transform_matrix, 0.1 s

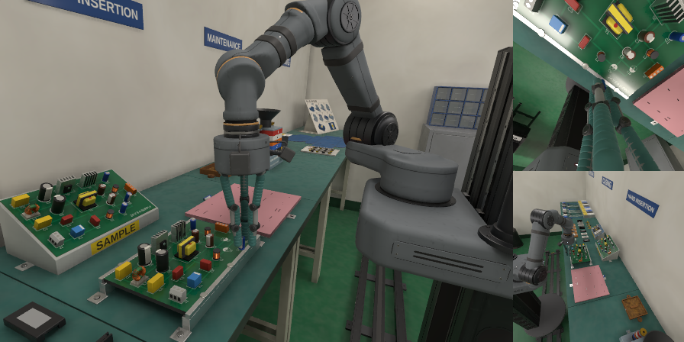R 356 206 68, -8 0 -100, 99 -13 -8, 16. Base. Camera 152 669 353, 36 -89 -28, -92 -39 5
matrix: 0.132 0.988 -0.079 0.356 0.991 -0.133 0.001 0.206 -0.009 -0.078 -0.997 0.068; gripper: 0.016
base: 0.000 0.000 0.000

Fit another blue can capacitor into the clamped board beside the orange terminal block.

matrix: 0.401 0.914 -0.065 0.372 0.916 -0.400 0.016 0.207 -0.011 -0.066 -0.998 0.073; gripper: 0.012
